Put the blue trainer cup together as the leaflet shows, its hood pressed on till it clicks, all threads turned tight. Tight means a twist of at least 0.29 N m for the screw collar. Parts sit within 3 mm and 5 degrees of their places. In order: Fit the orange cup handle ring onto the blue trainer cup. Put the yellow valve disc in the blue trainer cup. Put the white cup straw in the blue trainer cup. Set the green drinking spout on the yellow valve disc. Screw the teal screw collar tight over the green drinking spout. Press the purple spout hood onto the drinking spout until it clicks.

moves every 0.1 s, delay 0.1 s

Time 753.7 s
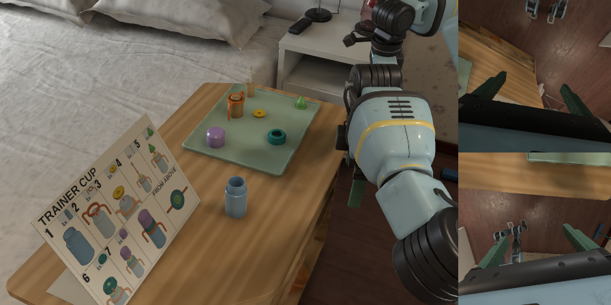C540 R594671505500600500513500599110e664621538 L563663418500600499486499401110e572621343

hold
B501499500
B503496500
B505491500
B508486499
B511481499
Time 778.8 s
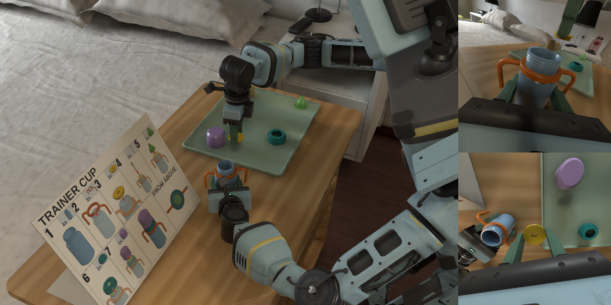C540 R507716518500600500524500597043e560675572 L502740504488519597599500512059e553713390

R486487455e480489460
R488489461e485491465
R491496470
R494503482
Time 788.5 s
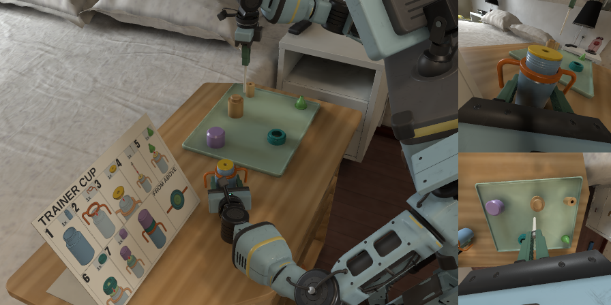C540 R515693583500600501523499597007e586660604 L502740504488519597599500512059e553713390

R490495448e480489485
R490495449e479494483
R490495448e477492480
R491495448e478488479
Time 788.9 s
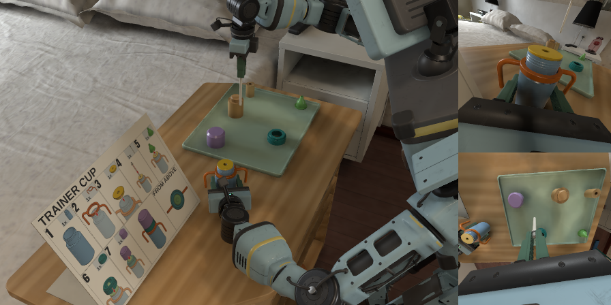C540 R511691560500600500523499597007e576656596 L502740504488519597599500512059e553713390

R490494447e476489475
R490494449e475493472
R490494448e476495470
R491495448e477495468
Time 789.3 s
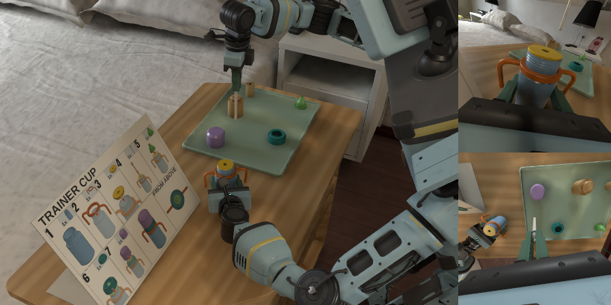C540 R508689538500600500523500597007e566652584 L502740504488519597599500512059e553713390

R490495448e479494466
R490494448
R491495448
R491495451
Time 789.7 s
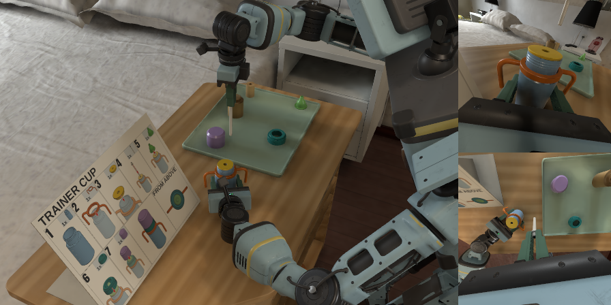C540 R505686515501600500523499597007e557650568 L502740504488519597599500512059e553713390

R491496455
R493503464
R496511476
R498515488
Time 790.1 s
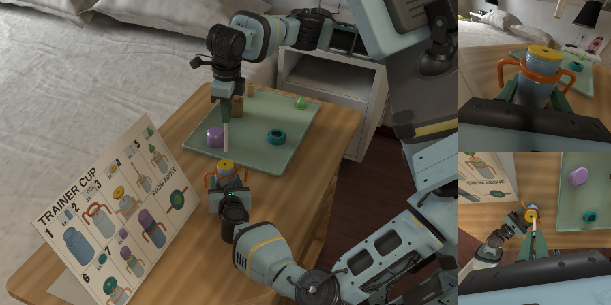C540 R502687500501600500523499597007e554649556 L502740504488519597599500512059e553713390

R499515497
R499510500
hold
R500501500
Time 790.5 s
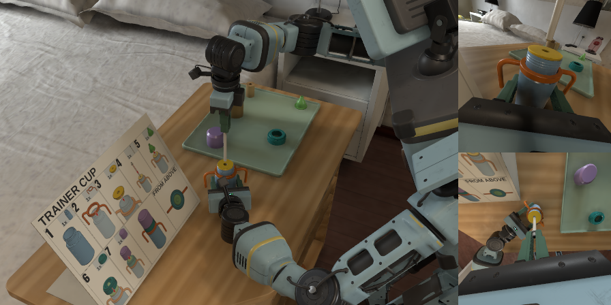C540 R502691498500600500523500597007e553652554 L502740504488519597599500512059e553713390

hold
hold
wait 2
R500503500e501498502
R501507500
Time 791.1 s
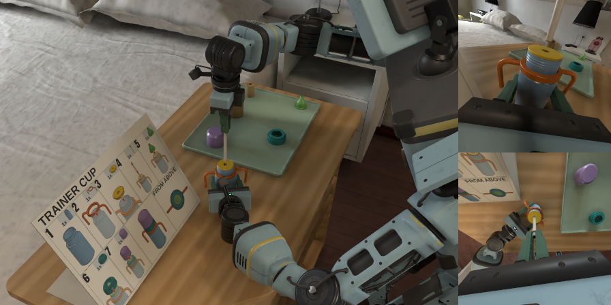C540 R502692499500600500523500597007e553652554 L502740504488519597599500512059e553713390

R500508500
R500508500
R500507500
R500506500
